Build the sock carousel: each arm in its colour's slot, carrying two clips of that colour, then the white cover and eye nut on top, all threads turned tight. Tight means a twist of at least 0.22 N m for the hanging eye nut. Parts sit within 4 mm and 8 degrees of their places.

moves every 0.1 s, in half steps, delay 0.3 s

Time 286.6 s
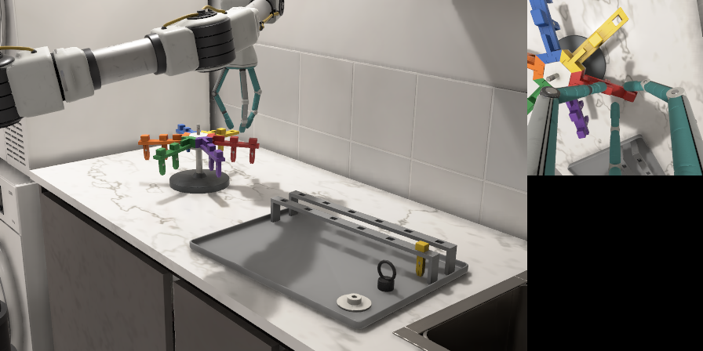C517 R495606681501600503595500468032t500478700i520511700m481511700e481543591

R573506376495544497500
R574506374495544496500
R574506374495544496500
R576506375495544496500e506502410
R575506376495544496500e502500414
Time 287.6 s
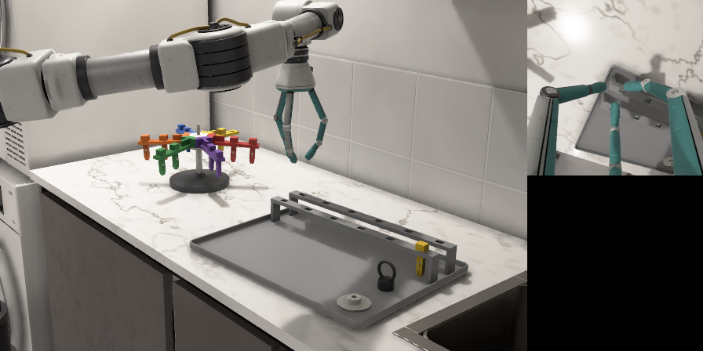C517 R528610630506600496557493418032t500478700i520511700m481511700e487544552

R573506376497542492500
R573506376497542492500
R575506376499542493500
R576506375497544492500
R574506374498544490500
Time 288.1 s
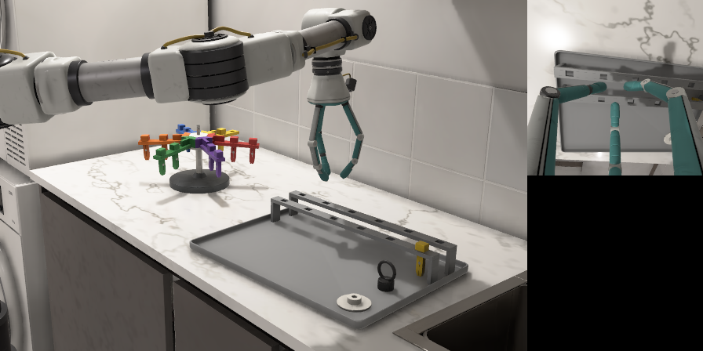C517 R545612604508599493530491405032t500478700i520511700m481511700e486546538

R574504374498544490500
R574506374500544491500
R573504376500542491500e497500492
R574506378500542491500
R569506385498538490500
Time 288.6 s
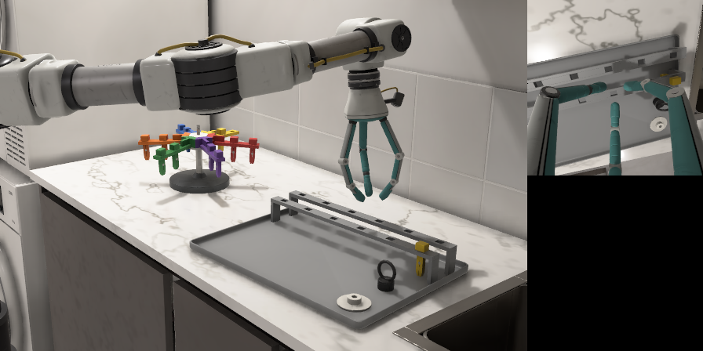C517 R562613579510599489499489401032t500478700i520511700m481511700e484548531

R558514403500530491500
R542526427499522493500
R524534454
R512536475
R503524488
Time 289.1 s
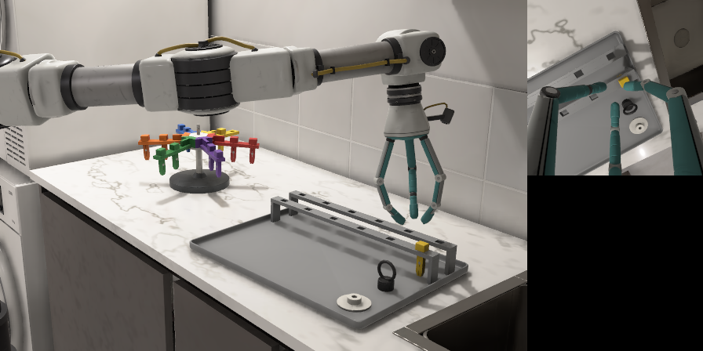C517 R576616557512598487473491404032t500478700i520511700m481511700e484548531

hold
hold
hold
hold
hold
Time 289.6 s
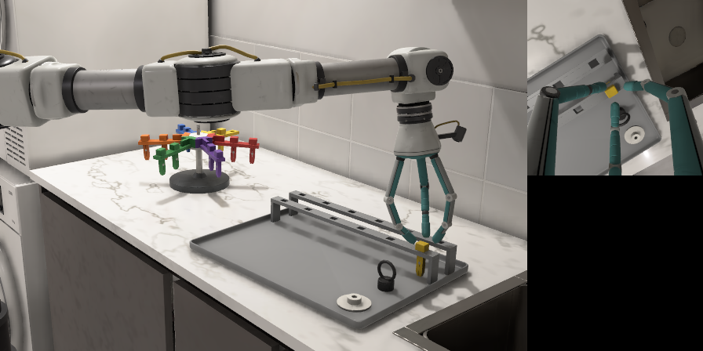C517 R579622553513598486471490405032t500478700i520511700m481511700e484551531

R493496501
hold
hold
R495496502
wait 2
R495498502
R496504503
R496514503
R496524503t500503500i497499500m503498500
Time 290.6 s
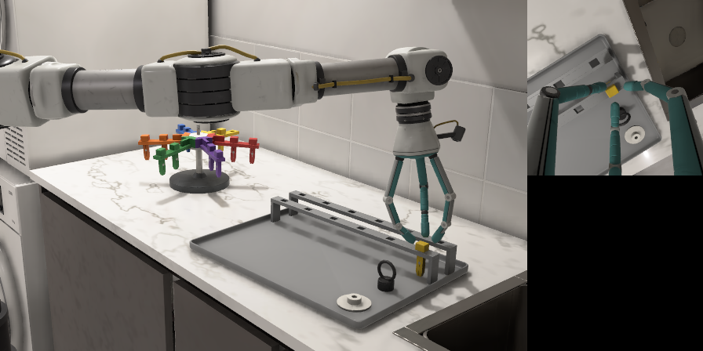C517 R578622553513598486471490405032t500478700i520511700m481511700e484551531

R496522500t500509500i492496500m508496500
Rt500503499i496498499m503498499
Rt500507498i491495497m509495497
Rt500504500i497498500m503498500
Rt500499501m498501501
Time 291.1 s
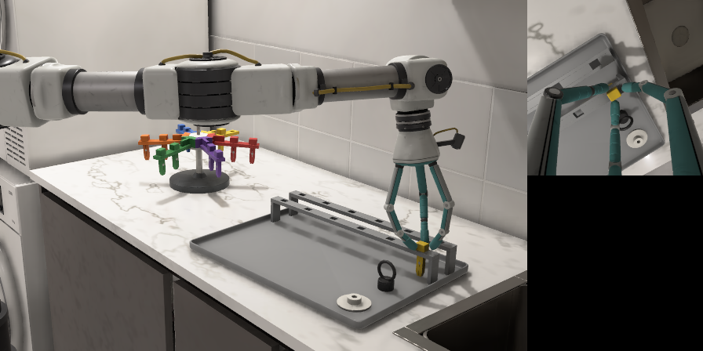C517 R579626553513598486471490405020t500484700i514508700m486508700e484552531

Rt500501499i498499499m502498499
Rt500505497i493496496m508494496
Rt500510496i488493495m513492495
Ri490494496
hold
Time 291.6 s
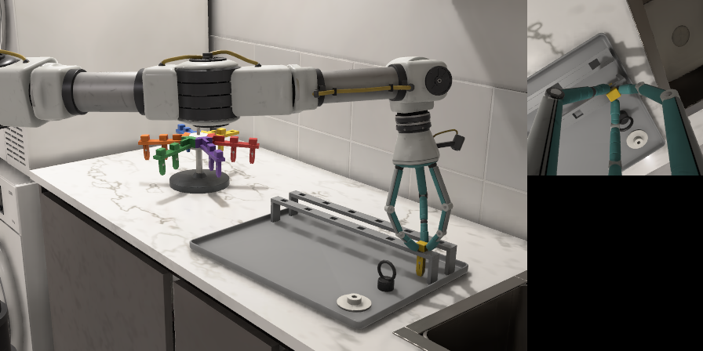C517 R579626553513598486471490405015t500485699i510506698m487507699e484552531

hold
R495474502
R495450502
R494412504
R491390509500498500500
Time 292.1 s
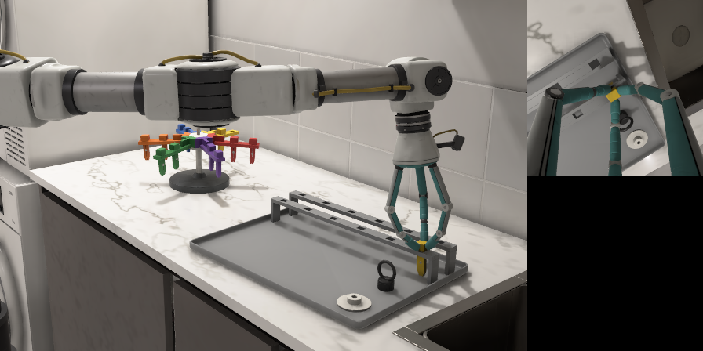C517 R579625553513598486471490405013t500486698i509505698m488507698e484552531

R481384526499494502500
R468396547499488502500
R454424578500478504500
R441450598500470504500
R434472615500464504500
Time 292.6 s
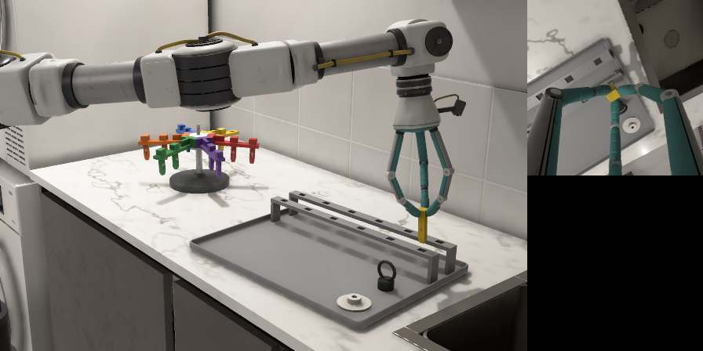C517 R577606557513598487474490404013t500486698i509505698m488507698e484544533

R428482621500462504500
R427488624502460505500
R427490624501460507500
R427492624501460507500
R427492624502460505500e509492540
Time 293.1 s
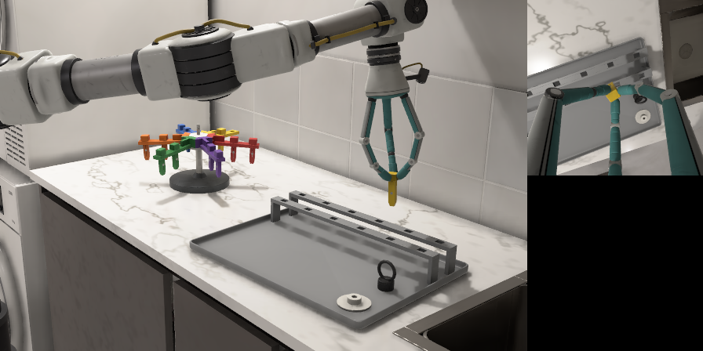C517 R564600579513599490497490401013t500486698i509505698m488507698e484542533

R427490624502460505500
R427488624503460504500
R427490624503460504500
R427492624503460504500
R427492624503460504500
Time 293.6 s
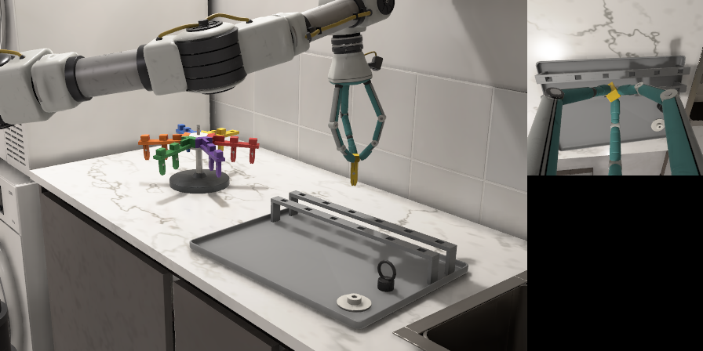C517 R550598604512599493526491404013t500486698i509505698m488507698e485540541

R427490624503460504500t500508498i492495497m511492496
R426490626503458504500
R428490625501458503500
R428490625502458501500
R428490625502460501500e495492584
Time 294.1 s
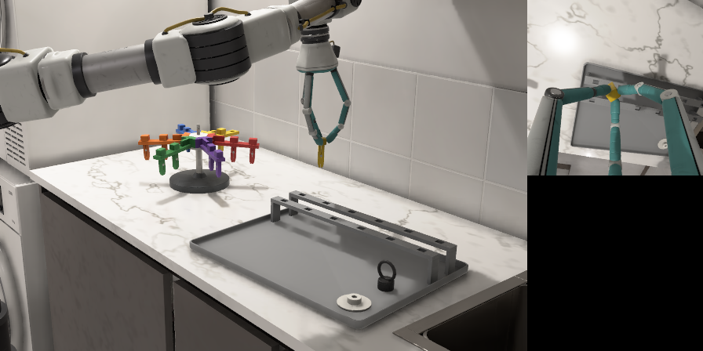C517 R535597630511599498552493415013t500486698i510505698m488507698e486539553

R427490624504460500500
R427490623504460500500
R427490623504460500500
R427490623503460499500
R427492624503460499500
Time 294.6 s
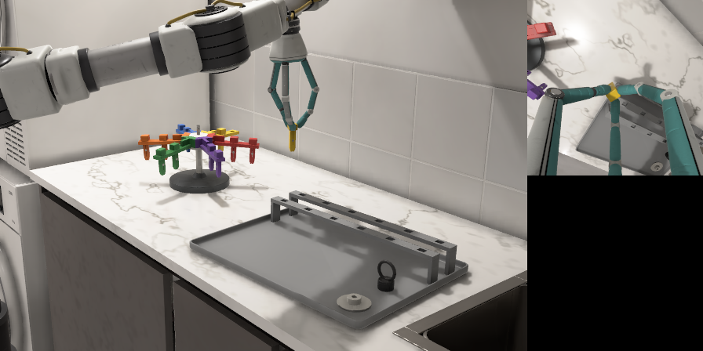C517 R520596656510599502575494434013t500486698i510505698m488507698e485537571

R427492624503460499500
R427494624503460499500
R427496624504460497500
R427498624504460497500
R427498623504460497500i492496497m511491495
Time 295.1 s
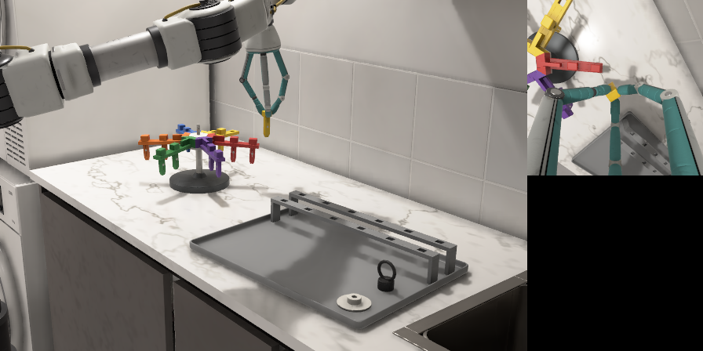C517 R506594681509599506590495457013t500486698i510505698m488507698e479537591

R431498620502462496500
R434500613502468496500
R446506589502476496500
R461514563
R475524537503492499500
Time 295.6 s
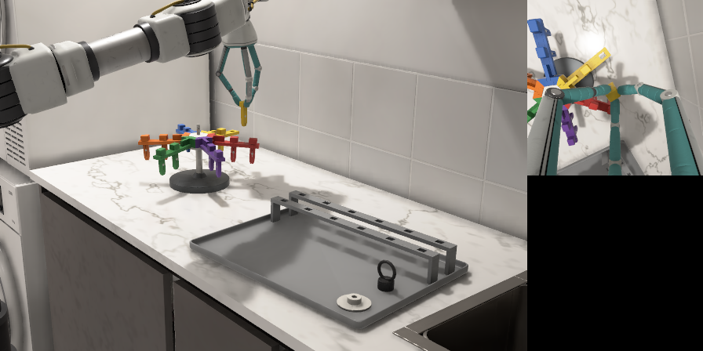C517 R492594706508599510598494483013t500486698i510505698m488507698e468537613

R486528520
R493522510
hold
R496502500
hold
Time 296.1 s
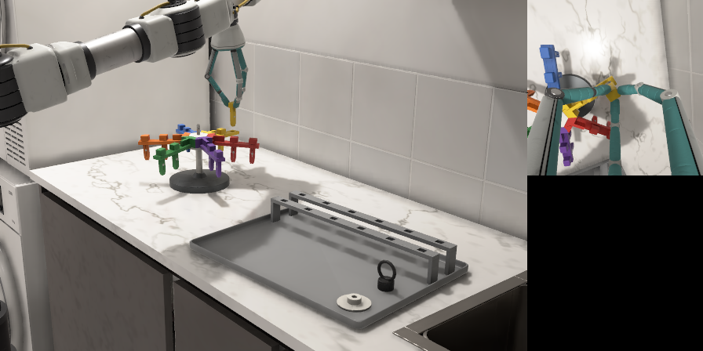C517 R487599715508599511599493490013t500486698i510505698m488507698e462540620

hold
hold
hold
R496498500498500499500
R496498498
hold
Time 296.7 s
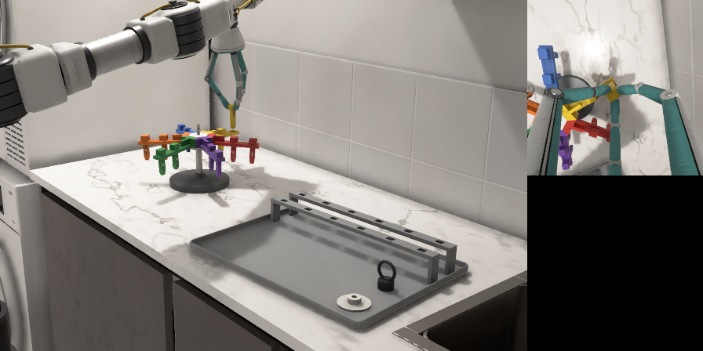C517 R487600715508599512599493490013t500486698i510505698m488507698e463540620

hold
R500500500493500505500
R502504501487500509500
R499512502486500511500i493496498
R496520500
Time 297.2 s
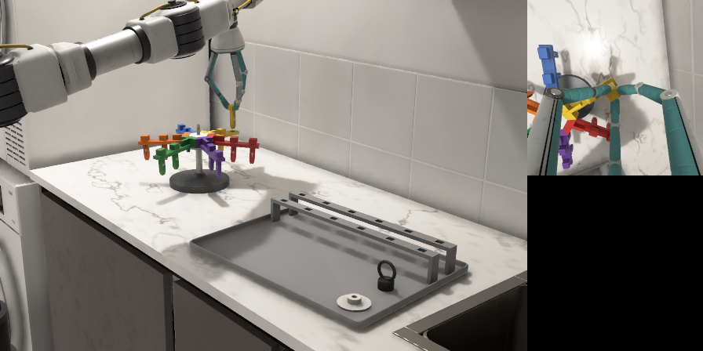C517 R487600715508599510599493490013t500486698i510505698m488507698e462540621

R495532497
R496544494498500499500
R495552496
R495554497
R494542499
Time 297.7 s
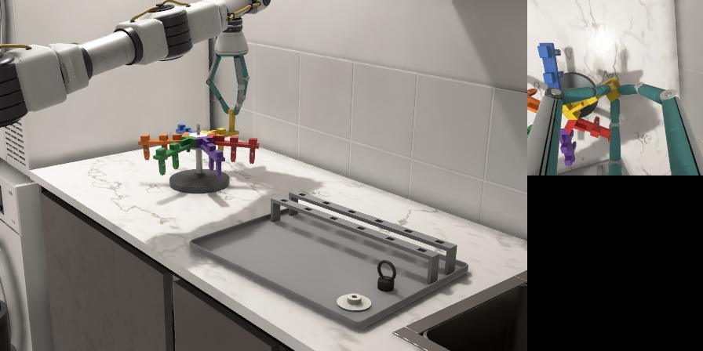C517 R487605715503600504599497490013t500486698i510505698m488507698e456544628

R495528497t500506498i495497498m508493496
Rt500502499i498499499m503498499
Rt500499500i501500500m499500500
Rt500499500i501501500m499501500
Rt500498500i502501500m499501500
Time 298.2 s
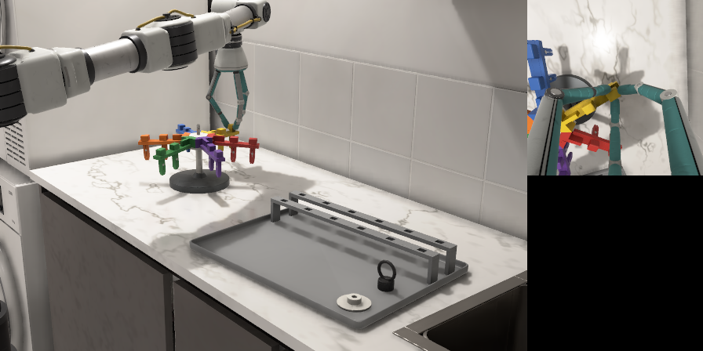C517 R486613714503600503599497490014t500485698i510505698m488507698e458548626

Rt500498500i502501500m498501500
Rt500498500i502501500
Ri504502500m498501500
Rt500498501i504503501m498501501
hold
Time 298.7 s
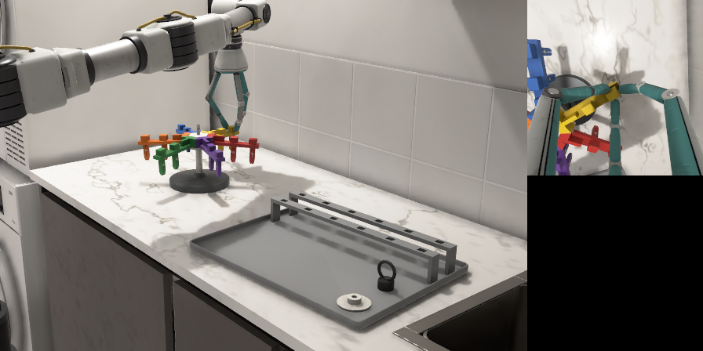C517 R487613714503600504599497490020t500482699i513507698m485509699e458548626

Ri502502501
Rm499501500
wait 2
R497480496t500495500i505503500m495502500
R498464490
R503454479t500496500i504502500
R507458463500502500500m499501500
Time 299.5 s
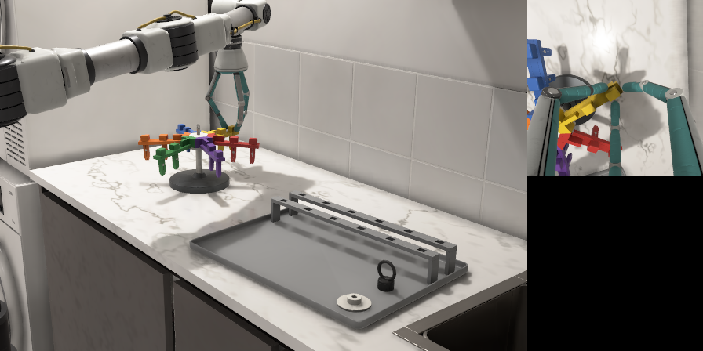C517 R487613714503600503599497490028t500480700i517510699m482511700e458548626

R516470434500504500500
R526484406500508500500
R534494379499510502500
R538500367499512502500
R537502363499512502500
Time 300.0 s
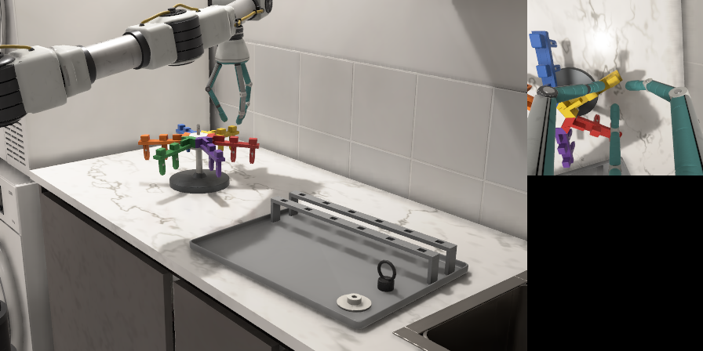C517 R489606708504600504599497489038t500475700i522513700m478513700e467544616

R536504362499512502500e561500365
R536506362499512502500
R537510363498512504500
R537514364498512504500
R537516364498514504500
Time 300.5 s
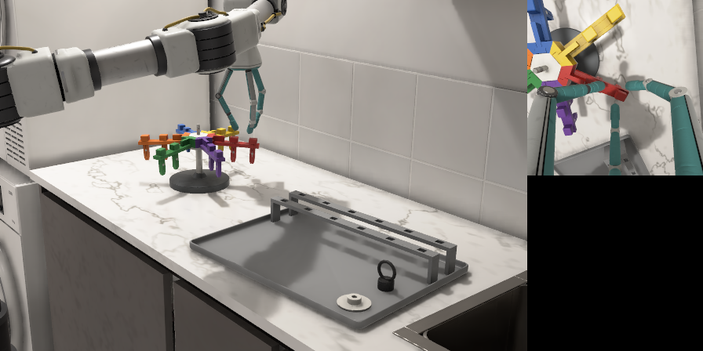C517 R497607681504600504598497481038t500475700i522513700m478513700e482543587

R537516364497514501500
R537516363497514501500
R537516363497512501500
R539516363499512502500
R538516365499512502500e490512382
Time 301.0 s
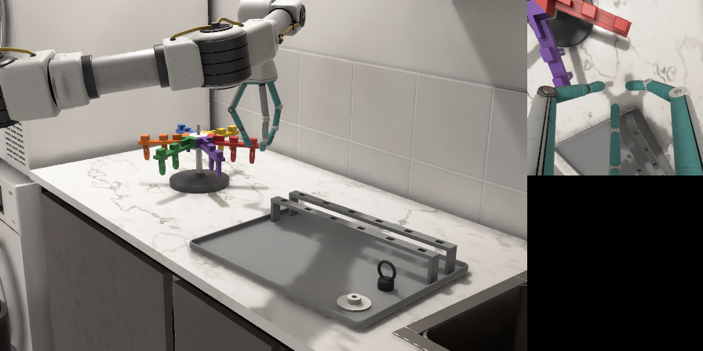C517 R506610653502600503596499472038t500475700i522513700m478513700e487546561

R537516364497512501500
R537516364497514501500
R537514364497514501500
R537514363499514502500
R539516363499512502500
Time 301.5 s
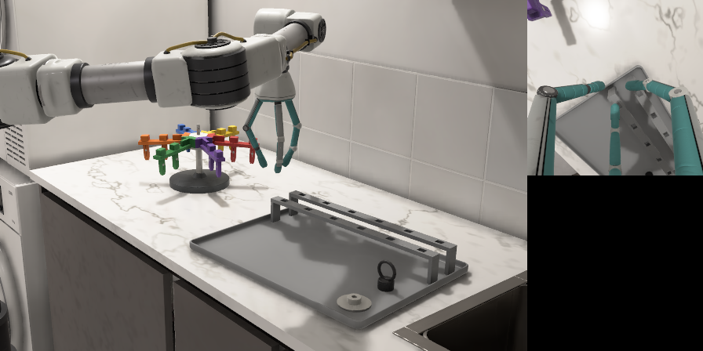C517 R515614625502600502593499464038t500475700i522513700m478513700e486549537

R539516363500512500500
R538516365498512499500
R537514364498512499500
R537514364497512501500e459512425
R537516364497514501500e460508432
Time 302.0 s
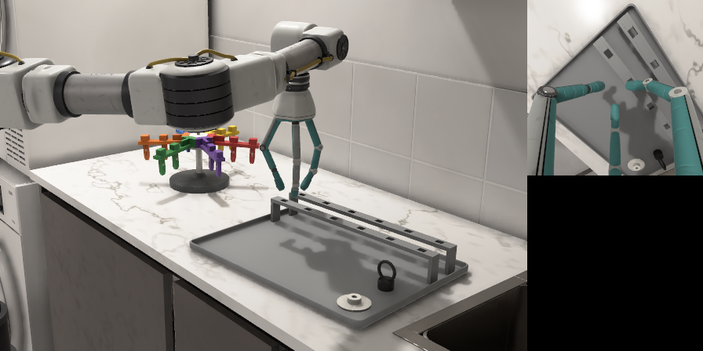C517 R524618597501600502589500455038t500475700i522513700m478513700e479553516

R537516364497514501500
R537516363497514501500
R537516363500512500500
R539514363500512500500
R538516365498512499500
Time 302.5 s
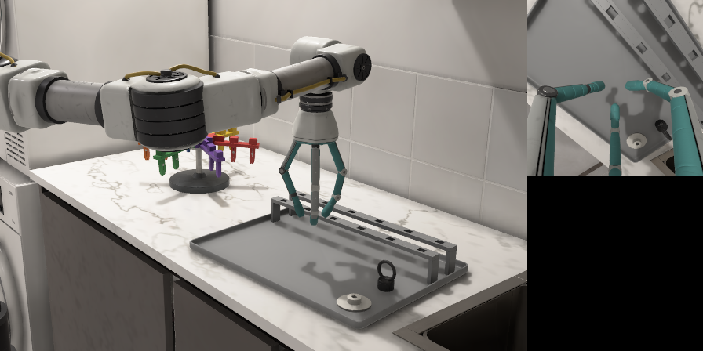C517 R532621569501600501585500447038t500475700i522513700m478513700e471555502

R538516367498512499500
R534520374497512501500
R526530395498510499500
R520540421498508499500
R512546452
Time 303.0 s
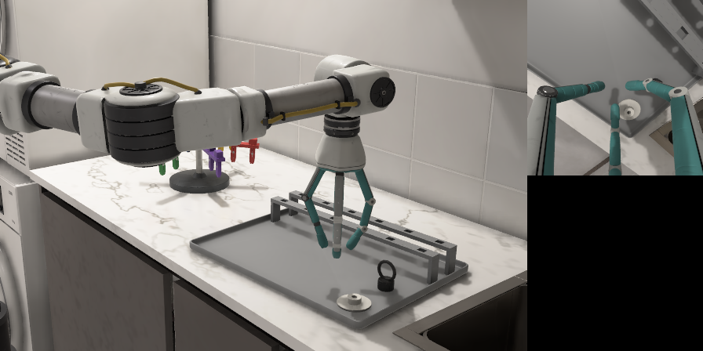C517 R541625542500600501580500440038t500475700i522513700m478513700e464557493

R504542473
R501528489
hold
hold
hold
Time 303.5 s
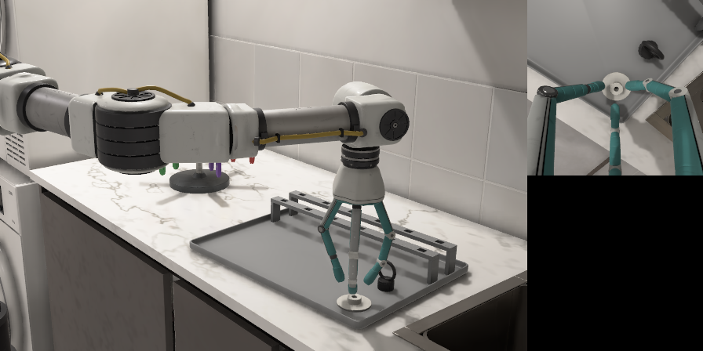C517 R545634528500600500577500437038t500475700i522513700m478513700e463558492

hold
hold
hold
R496494503
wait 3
R496506503
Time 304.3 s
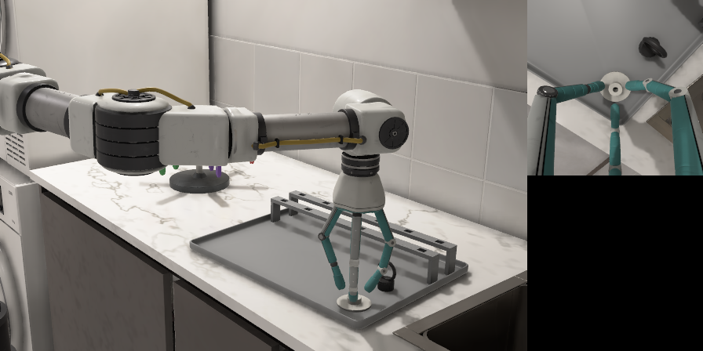C517 R545635528500600500577500437038t500475700i522513700m478513700e463559492

R499514502
R497518501
R497516501t500503500i498499500m503498500
R497510501t500505500i496497500m505497500
Rt500505500i496497500
R497500501t500505500i496497500m505497500
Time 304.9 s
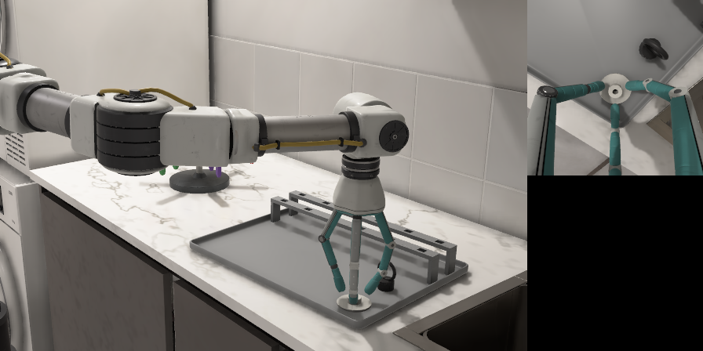C517 R546637528500600500577500437038t500475700i522513700m478513700e463559492

Rt500505500i495498500m505497500
Rt500505500i495498500m505497500
Rt500505500i495498500m505497500
Rt500503499i497498499m504498499
Rt500506497i492495496m509495496
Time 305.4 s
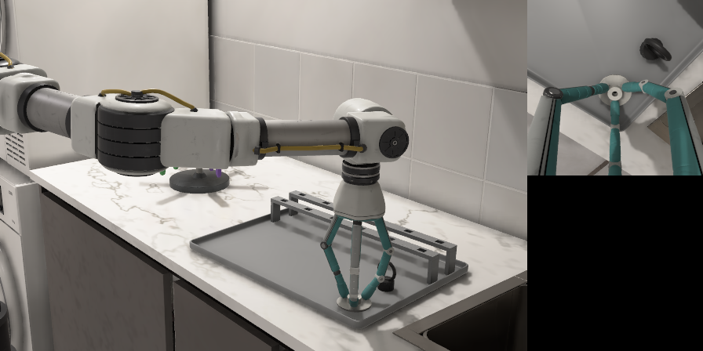C517 R546639528500600500577500437022t500483700i516509700m485508700e463559492

Rt500510496i487492494m514492494
Rt500511496i486492494m515491494
Ri487492495
Rt500507498i491495497m510494496
R495484502
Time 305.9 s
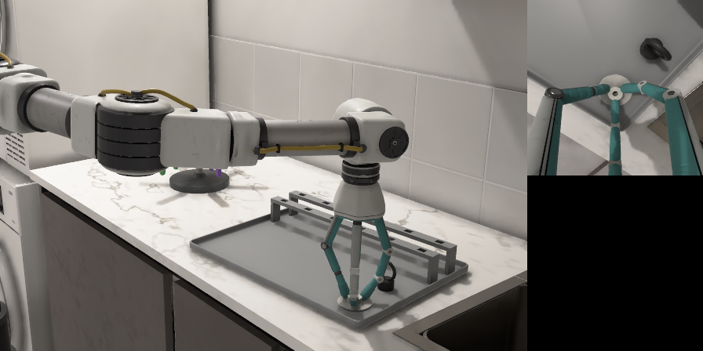C517 R546639528500600500577500437019t500485699i514508699m487508700e463559492

R494464508
R487440523i491494497
R476426546
R460428574
R449440602
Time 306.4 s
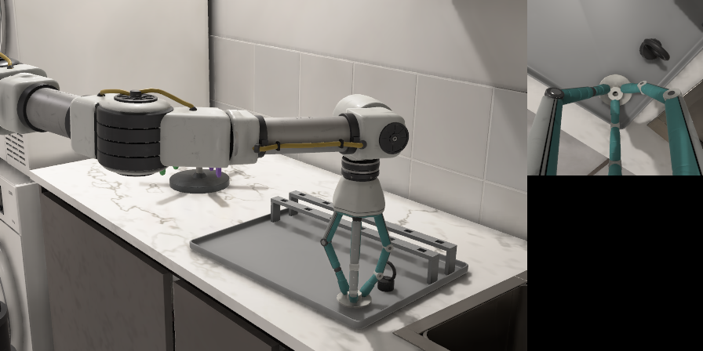C517 R545635529500600500577500437019t500485699i514508699m486508700e463559492

R440456620
R436464629e523490522
R434468632e526488528
R432468632e529488532
R432470632e533490538
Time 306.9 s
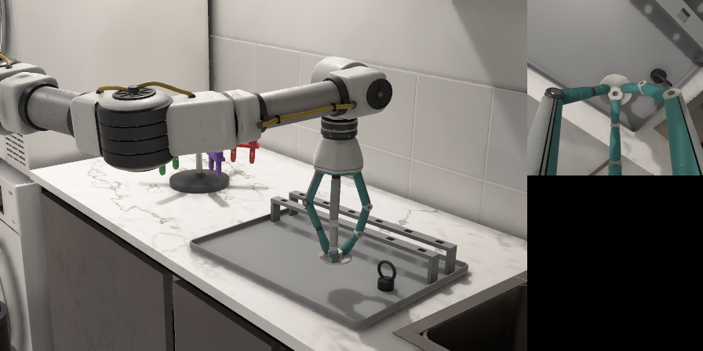C517 R536624548501600500577499437019t500485699i514508699m487508699e465557494

R432470632e536488544
R434470632e538486554
R434468632e540484559
R432468632502502501500e538482567
R432470632
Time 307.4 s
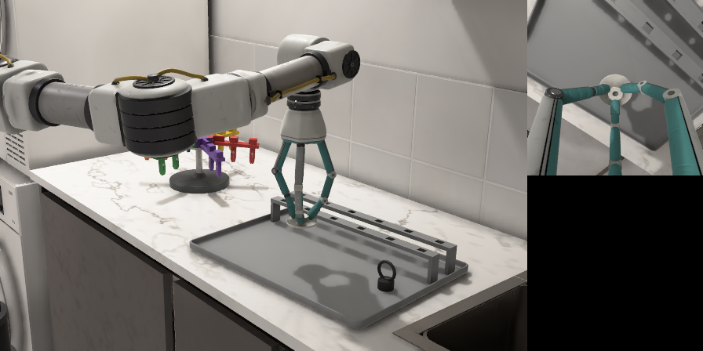C517 R522618575501600500577499437019t500485699i514508699m487508699e471554502

R433470630
R433470630
R432470632
R434470632
R434470632e530474603
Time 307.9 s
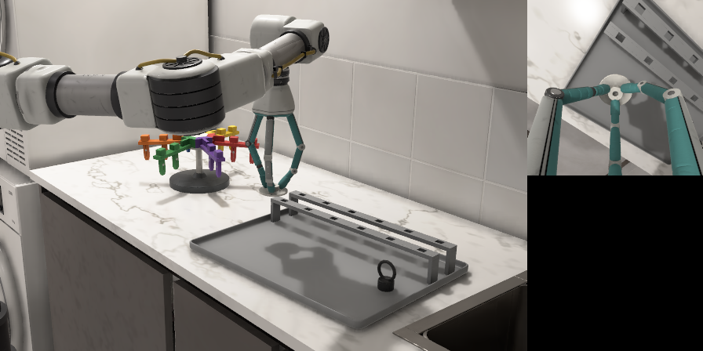C517 R509612602500600500577500436019t500485699i514508699m487508699e480550518

R435470631
R433468630
R433470630
R432470632
R432470632
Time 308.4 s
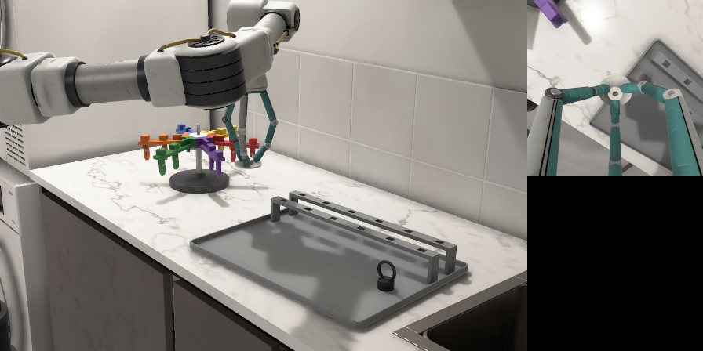C517 R496607628500600500577500436019t500485699i514508699m487508699e486545541

R432470632
R433468630e487472625
R433470630
R433470630
R435470626
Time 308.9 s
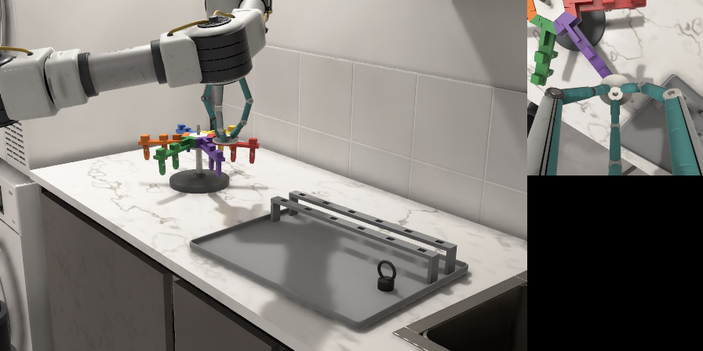C517 R482601655500600500577500436019t500485699i514508699m487508699e486541567

R437474621
R447484601503502499500
R462496575
R476512546
R486524524
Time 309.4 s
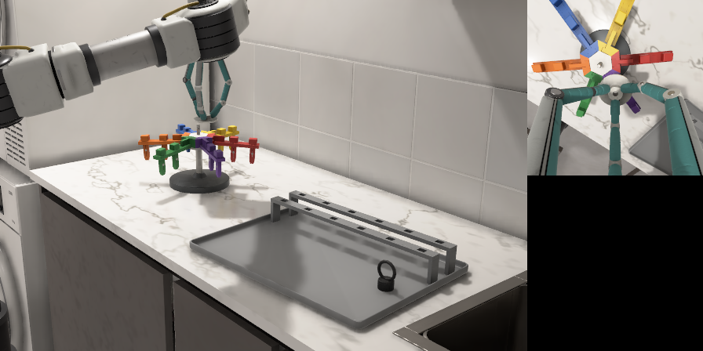C517 R469596680500600500577500436019t500485699i514508699m487508699e479536593

R489526513
hold
hold
hold
hold
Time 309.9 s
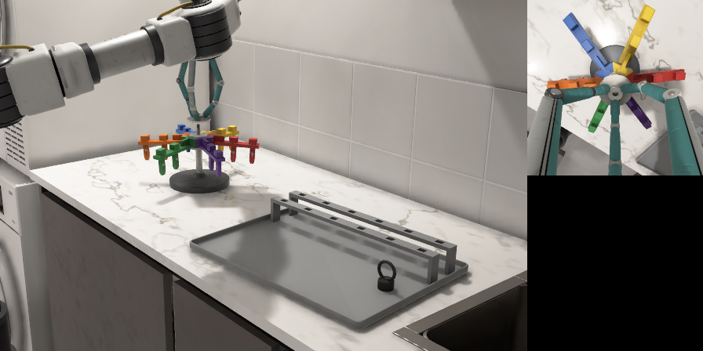C517 R466600687500600501576500435019t500485699i514508699m487508699e477538598

hold
hold
R498498499
R498500499
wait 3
R496500500496500500500
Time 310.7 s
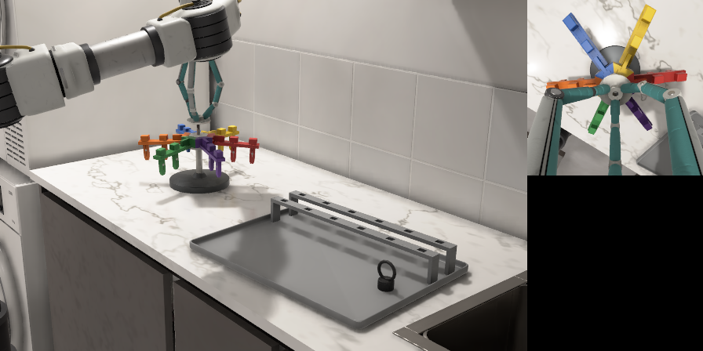C517 R466600686500600501576500435019t500485699i514508699m487508699e477538598

R496504500
R496508500496500500500
R496514500
R496526500498500499500
R496536500
R497536501
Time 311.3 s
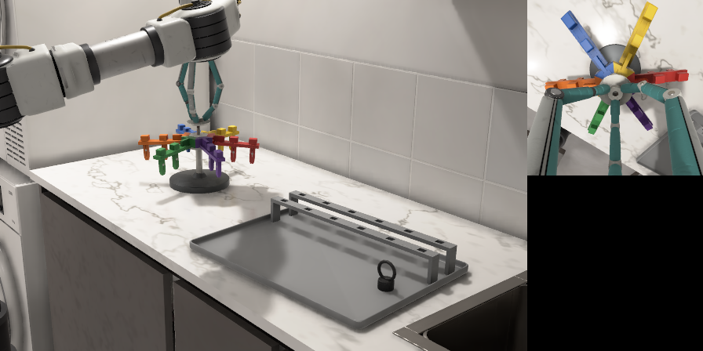C517 R466601686500600499576499435019t500485699i514508699m487508699e476539599

R497526501t500505499i493496498m508495497
Rt500502500i497499499m503498499
Rt500499500i501500500m499500500
Ri501501500m499501500
Rt500498500i502501500m499501500
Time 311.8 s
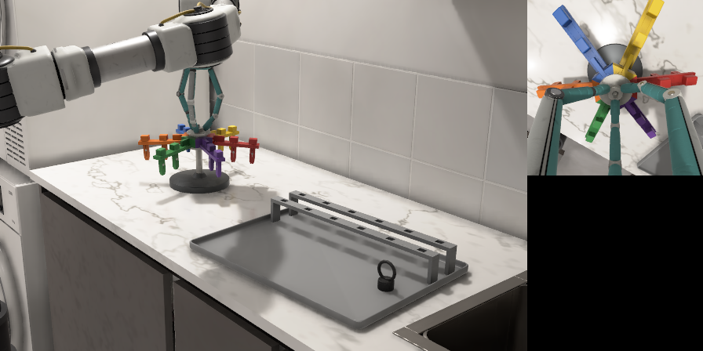C517 R466608686501600498576499435020t500484699i515508699m486508700e477542599

Rt500498500i502501500m498501500
Rt500494500i505503500m495503500
Rm494503500
Rt500496500
hold
